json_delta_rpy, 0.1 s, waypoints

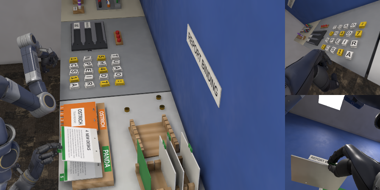R 294 -3 993, 98 11 14, -13 -8 99, 0, tips 15 41 124, 24 54 126, 8 54 126, -10 42 56, -22 42 51. L 400 559 997, 0 -1 -100, -76 -65 0, 17, tips 17 -24 106, 17 -70 107, 6 -44 74, -10 -40 66, -22 -40 59. Base. Camera 104 -1282 2135, 32 75 -58, 92 -39 0

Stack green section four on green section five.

{"right": {"position": {"x": -2.2, "y": -7.0, "z": -23.7}, "rotation": {"roll": -7.3, "pitch": -4.7, "yaw": -1.7}, "grip": 0.01, "thumb": {"thumb_x": 2.6, "thumb_y": 21.7, "thumb_z": -9.6}, "index": {"index_x": -3.0, "index_y": -12.5, "index_z": -5.3}, "middle": {"middle_x": -2.5, "middle_y": -12.3, "middle_z": -6.4}, "ring": {"ring_x": -0.1, "ring_y": 0.6, "ring_z": -0.5}, "little": {"little_x": 0.4, "little_y": 0.0, "little_z": -0.1}}, "left": {"position": {"x": 0.2, "y": 0.0, "z": 0.4}, "rotation": {"roll": 0.1, "pitch": 0.5, "yaw": -0.3}, "grip": 0.19, "thumb": {"thumb_x": -0.4, "thumb_y": -0.3, "thumb_z": 0.0}, "index": {"index_x": -0.1, "index_y": 0.1, "index_z": 0.0}, "middle": {"middle_x": 0.0, "middle_y": 0.1, "middle_z": -0.7}, "ring": {"ring_x": -0.1, "ring_y": -0.2, "ring_z": -0.4}, "little": {"little_x": 0.2, "little_y": 0.0, "little_z": 0.0}}, "base": {"forward": 0.1, "left": 0.1, "turn_left": 0.0}}
